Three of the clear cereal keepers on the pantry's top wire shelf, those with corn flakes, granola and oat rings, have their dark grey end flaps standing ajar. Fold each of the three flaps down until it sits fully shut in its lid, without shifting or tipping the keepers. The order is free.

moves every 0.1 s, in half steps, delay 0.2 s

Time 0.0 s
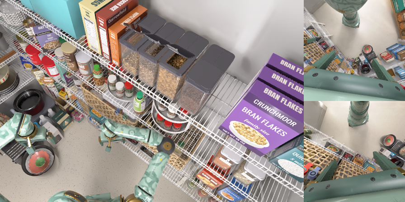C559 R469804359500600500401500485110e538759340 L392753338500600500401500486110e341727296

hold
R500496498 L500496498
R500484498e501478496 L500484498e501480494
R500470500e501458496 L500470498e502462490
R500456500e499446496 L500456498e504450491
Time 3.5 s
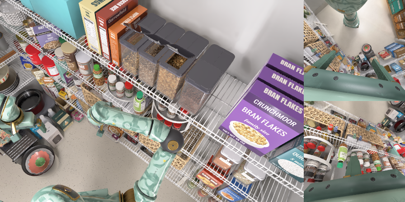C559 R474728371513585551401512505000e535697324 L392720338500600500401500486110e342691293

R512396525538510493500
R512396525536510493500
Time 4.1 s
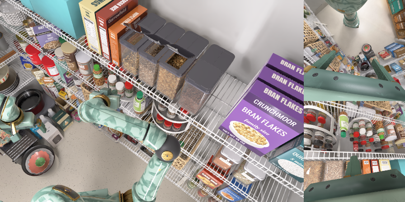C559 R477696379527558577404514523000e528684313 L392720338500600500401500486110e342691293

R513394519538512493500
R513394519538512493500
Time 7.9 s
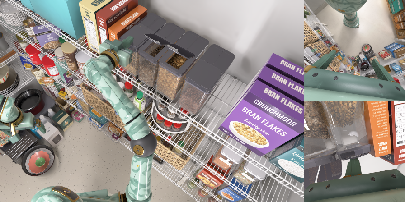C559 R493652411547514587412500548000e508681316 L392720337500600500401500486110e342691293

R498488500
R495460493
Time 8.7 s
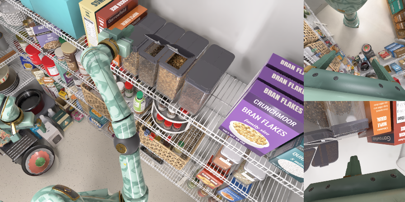C559 R494636409547511587412500547000e493683318 L392720338500600500401500486110e342691293

R603482473
R578508466
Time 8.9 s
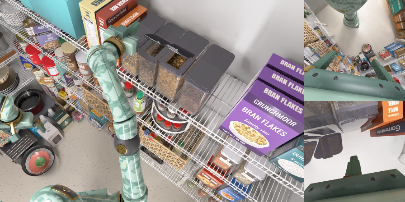C559 R501630407547507588412500548000e494682317 L391720338500600500401500486110e342691293

R538528463
R499542463496500501500
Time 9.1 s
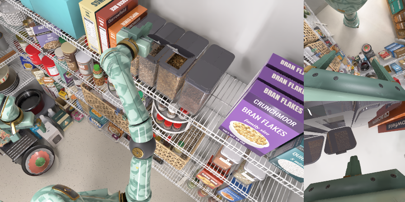C559 R512630404548506588412500548000e507679313 L392720338500600500401500486110e342691293

R477550469491500504500
R479556482489500506500
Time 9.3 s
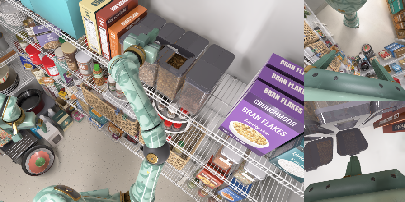C559 R515633400548506588412500548000e517678309 L393720338500600500401500486110e342691293

R491562492489500506500e529508496
R504556501491500504500e528510501
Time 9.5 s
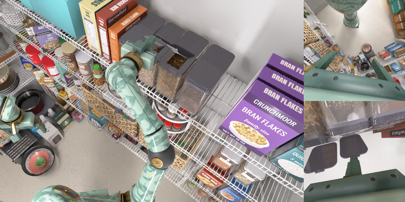C559 R512638397547509588412500548000e522678305 L392720338500600500401500486110e342691293

R507546503493500505500e522508502
R506532503
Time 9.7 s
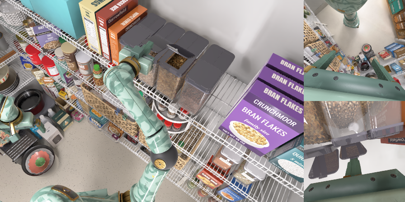C559 R511645397547513587412500548000e525679304 L391720338500600500401500486110e342691293

R500524500
R498518502
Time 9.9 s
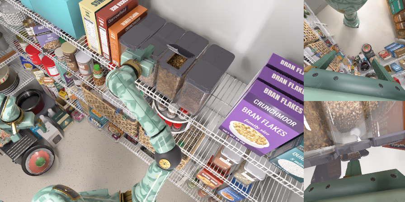C559 R513649397547515587412500548000e528679305 L392720338500600500401500486110e342691293

R499522504
R503522507
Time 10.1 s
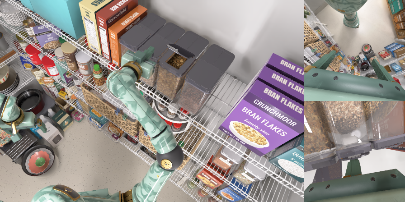C559 R513651397547514587412500548000e529680304 L392720338500600500401500486110e342691293

hold
hold
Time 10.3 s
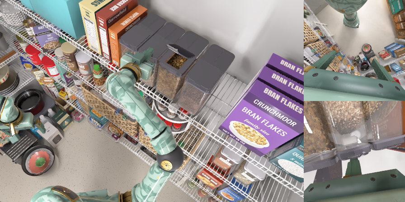C559 R512651396547513587412500547000e530680304 L391720337500600500401500486110e342691293

hold
R498490502
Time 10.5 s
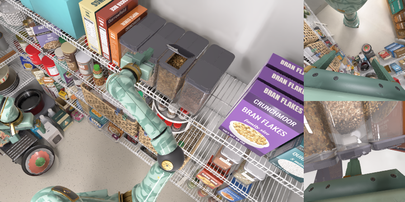C559 R512651396547513587412500547000e531680304 L392720337500600500401500486110e342691293

R495458495495500503500
R500414490506498503500
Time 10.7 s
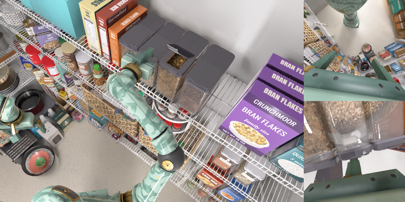C559 R513651397547513587412500547000e531680304 L392720338500600500401500486110e342691293

R511392486513496505500
R537402479517492507500
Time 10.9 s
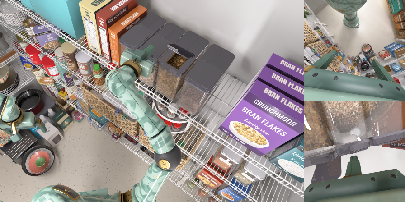C559 R512646396547515587412499547000e528679304 L392720338500600500401500486110e342691293

R564422474518490510500
R591454471516490513500
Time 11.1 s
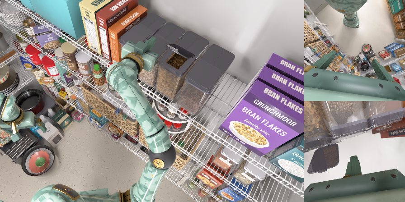C559 R514635395545511589411495546000e523678304 L392720338500600500401500486110e342691293

R600482468511492514500
R578508466508494512500
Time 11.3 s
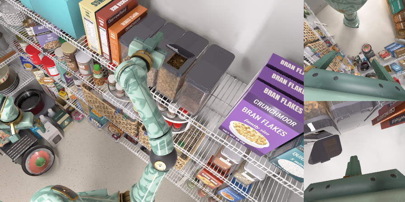C559 R521628392541507591410489542000e524678304 L391720338500600500401500486110e342691293

R546524462504496509500
R509536463499498506500
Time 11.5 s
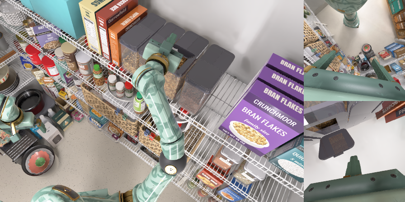C559 R531627389538506592410482539000e532679301 L392720338500600500401500486110e342691293

R484548466493498505500
R480558478489500504500e532520492
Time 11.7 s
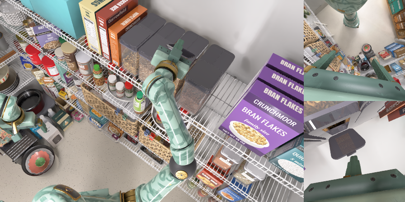C559 R535630385537506593410479537000e540682298 L393720338500600500401500486110e342691293

R492562490489500504500e530522502
R502558500489500504500e526520503
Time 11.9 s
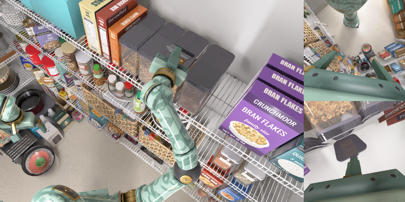C559 R533635382536509593410479537000e544684295 L392720338500600500401500486110e342691293

R505548505
R503534505
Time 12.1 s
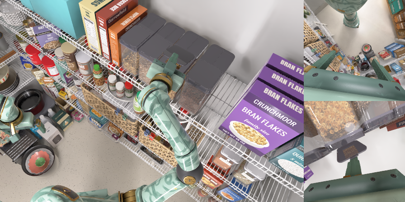C559 R532642381536513592410479538000e547686295 L392720338500600500401500486110e342691293

R500524502
R498518500
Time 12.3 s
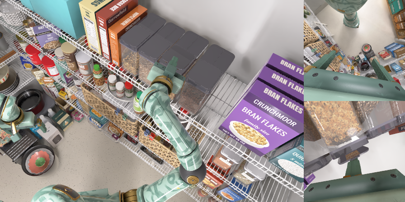C559 R533647382536515592410479538000e550688295 L392720338500600500401500486110e342691293

R498520502498500502500
R500518502e504510509
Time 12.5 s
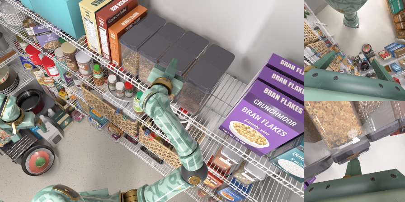C559 R533648382536514592410479538000e551689295 L392720338500600500401500486110e342691293

Re502506509
hold
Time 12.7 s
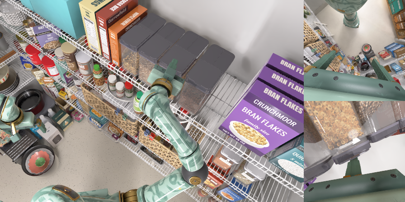C559 R533649382536513592410479538000e552690295 L392720338500600500401500486110e342691293

hold
R495490495
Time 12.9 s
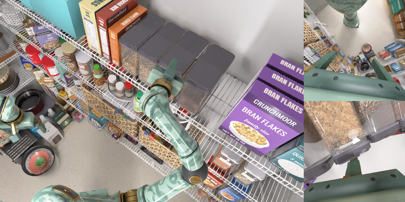C559 R533649382536513592410479538000e553691296 L392720338500600500401500486110e342691293

R489466484498498502500
R473454452507490497500e496492489
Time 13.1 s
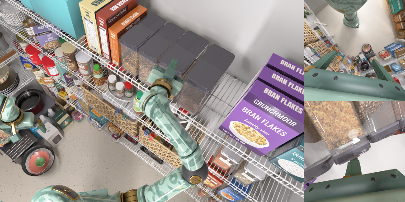C559 R533649382536513592410479538000e553691296 L392720338500600500401500486110e342691293

R458464423511482496500e519512487
R451480405515478497500e532524490
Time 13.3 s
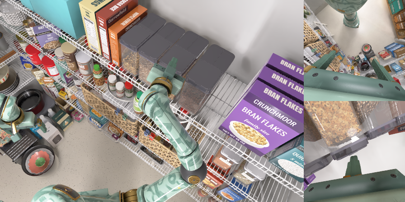C559 R532645380535513593410479537000e551689295 L392720338500600500401500486110e342691293

R450490403517476497540e532528490
R452496409515476497540e528524491
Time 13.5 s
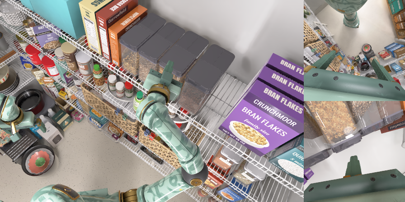C559 R526642371528508596407479529000e552690294 L392720338500600500401500486110e342691293

R455496418513478496540e520520494
R463496438511484498540e513512494
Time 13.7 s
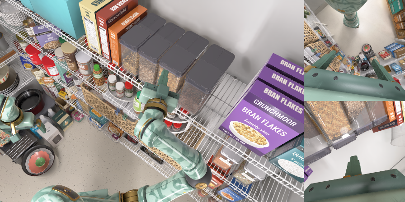C559 R521641361520502598404479520012e556693293 L392720338500600500401500486110e342691293

R475498461506490499540e507508497
R486498479504494501540e504502499
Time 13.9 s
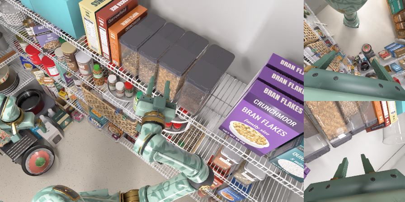C559 R517641352513497599403479512054e558695292 L392720338500600500401500486110e342691293

R495500493500498500530
hold
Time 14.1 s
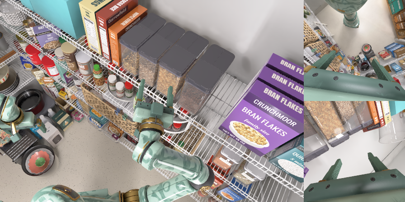C559 R515641349510495599403479509094e559696292 L392720338500600500401500486110e342691293

hold
hold
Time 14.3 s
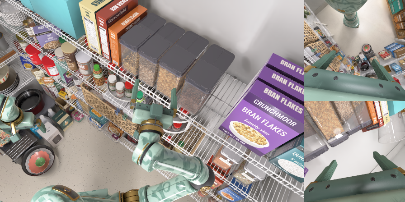C559 R515641349510495599403479508110e559696291 L392720338500600500401500486110e342691293

hold
hold
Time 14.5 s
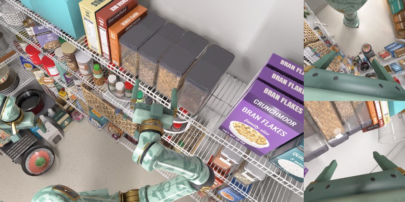C559 R515641349510495599403479508110e559696291 L392720338500600500401500486110e342691293

hold
hold
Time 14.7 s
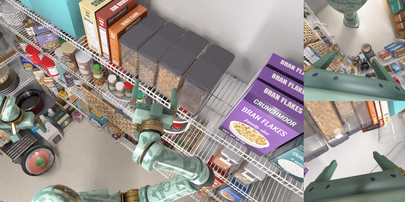C559 R515641349510495599403479508110e559696291 L392720338500600500401500486110e342691293

hold
hold
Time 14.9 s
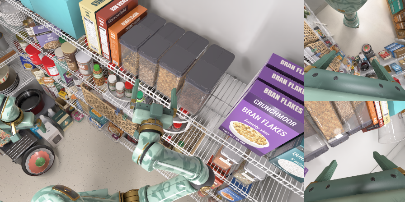C559 R515641349510495599403479508110e559696291 L392720338500600500401500486110e342691293

hold
hold
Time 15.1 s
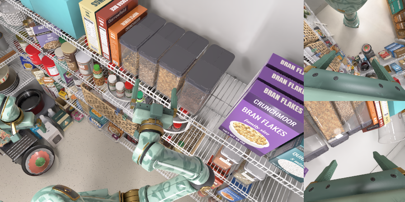C559 R515641349510495599403479508110e559696291 L392720338500600500401500486110e342691293

hold
hold
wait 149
done
